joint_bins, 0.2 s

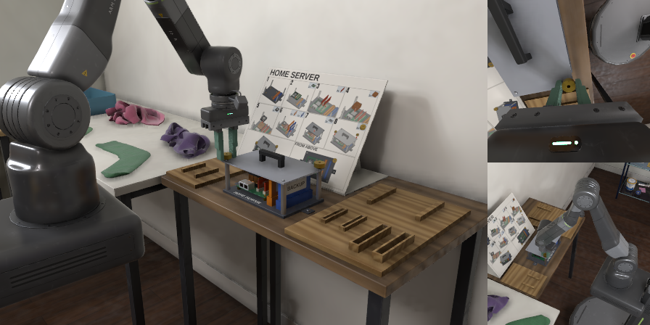R joints -18 41 101 0 38 112, 485 70 103, 0 0 -100, -100 6 0, 25. Torso joints 485. Base. Camera -114 -820 446, 56 76 -32, 80 -60 -2

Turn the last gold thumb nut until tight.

128 128 128 128 128 213 45 128 128 128 128
